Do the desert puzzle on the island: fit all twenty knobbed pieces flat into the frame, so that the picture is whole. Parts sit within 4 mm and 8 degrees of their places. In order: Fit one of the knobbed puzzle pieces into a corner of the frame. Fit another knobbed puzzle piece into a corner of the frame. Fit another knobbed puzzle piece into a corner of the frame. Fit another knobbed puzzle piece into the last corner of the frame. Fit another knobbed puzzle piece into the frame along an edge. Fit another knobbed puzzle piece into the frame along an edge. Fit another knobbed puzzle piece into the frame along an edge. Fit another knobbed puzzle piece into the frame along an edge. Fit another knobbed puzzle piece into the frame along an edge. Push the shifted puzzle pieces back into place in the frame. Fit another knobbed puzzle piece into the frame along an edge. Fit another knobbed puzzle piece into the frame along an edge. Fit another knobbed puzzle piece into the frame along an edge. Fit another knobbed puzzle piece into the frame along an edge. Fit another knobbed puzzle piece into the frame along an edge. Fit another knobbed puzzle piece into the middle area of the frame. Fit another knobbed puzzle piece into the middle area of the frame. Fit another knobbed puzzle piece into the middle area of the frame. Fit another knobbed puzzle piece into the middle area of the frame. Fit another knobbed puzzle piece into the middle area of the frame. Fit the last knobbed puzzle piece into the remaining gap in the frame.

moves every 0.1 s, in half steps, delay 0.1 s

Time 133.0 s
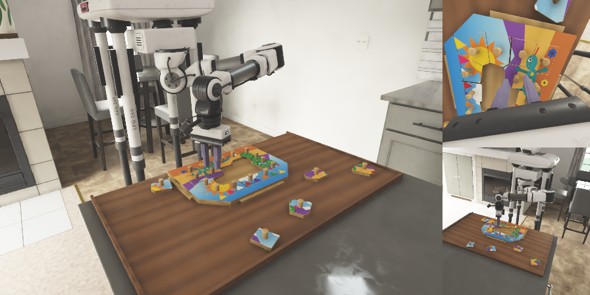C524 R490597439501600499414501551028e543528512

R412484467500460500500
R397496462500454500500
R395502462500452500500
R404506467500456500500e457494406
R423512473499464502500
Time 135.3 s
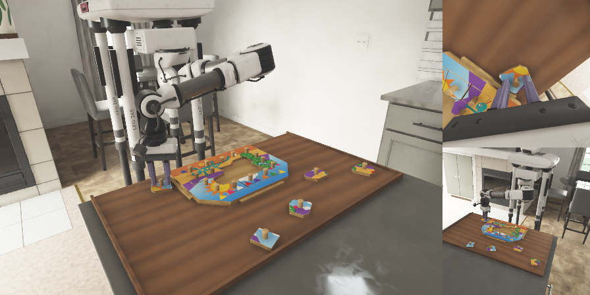C524 R455604426501600500400501499028e528526475

hold
hold
hold
R500496500
R500480500
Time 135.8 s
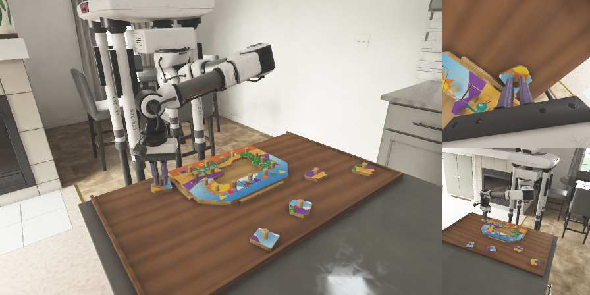C524 R455604426501600500400501499012e528526475

R504462499
R527448502500496500500
R556446503500492500500
R594460508500486500500
R623478511500482500500
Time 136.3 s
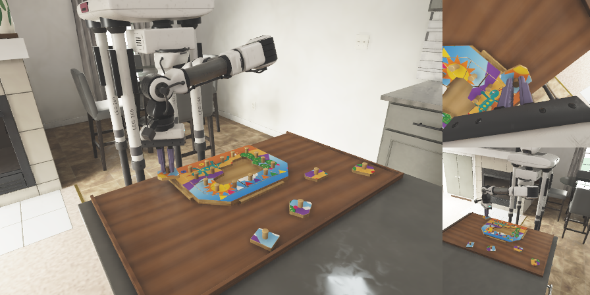C524 R463593427501600499400501495012e531522482

R637494513502480501500
R635504512502480501500
R616516511500482500500
R592528507499484497500
R554534503
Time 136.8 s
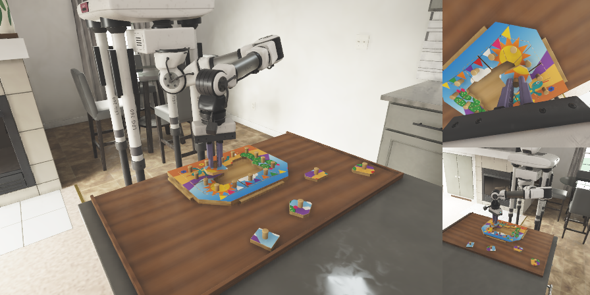C524 R496593430500600500403500477012e541523507

R519532500
R502520501500500500500
hold
R498500499
R498500499
hold
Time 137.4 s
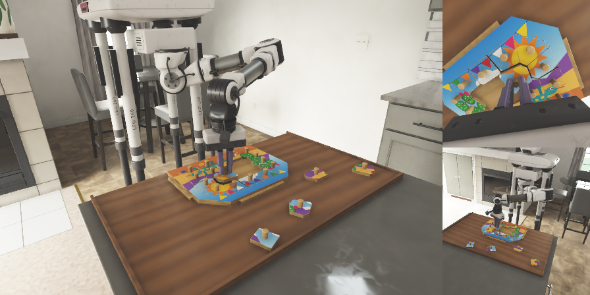C524 R501599430501600500403501475012e542526510

hold
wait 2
R498504499
R498508499500498500500
R500510500
R500510500
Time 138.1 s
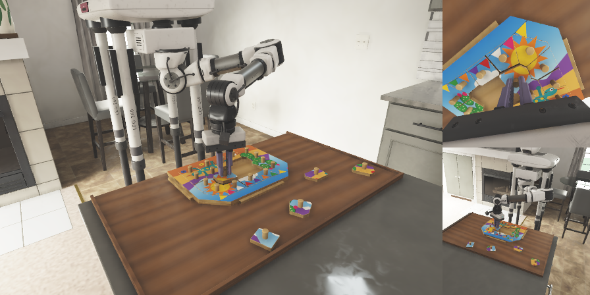C524 R501600430501600500404501474012e542526509

R498512499
R499510497
R499508497
hold
R500502500
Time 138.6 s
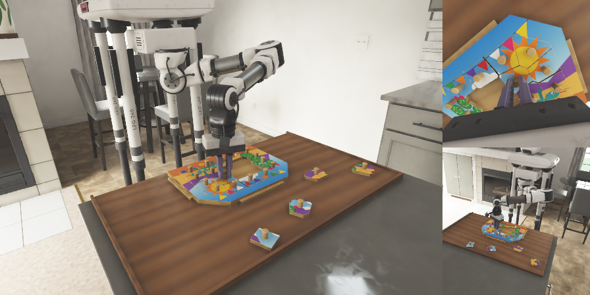C524 R501603430501600500404501474012e542527509

hold
hold
R500502500500500500517
hold
hold
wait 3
